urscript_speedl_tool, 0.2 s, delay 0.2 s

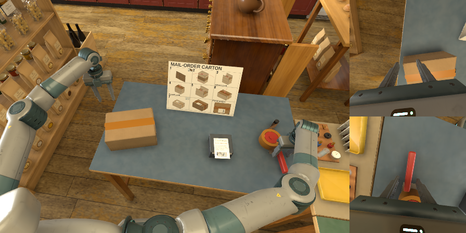R 543 991 429, 0 100 -1, -100 0 0, 60. L -384 830 693, 1 100 -8, 99 0 14, 60. Base. Camera 1029, -1 82 57, 100 2 0

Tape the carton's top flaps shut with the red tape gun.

speedl(in_tool([0.001, 0.002, 0.017, 0.00, 0.00, 0.00]), a=5) # right
rq_move(136) # right
speedl(in_tool([0.000, 0.000, 0.000, 0.00, 0.00, 0.00]), a=5) # left
rq_move(135) # left
set_base([0.000, 0.000, 0.00])
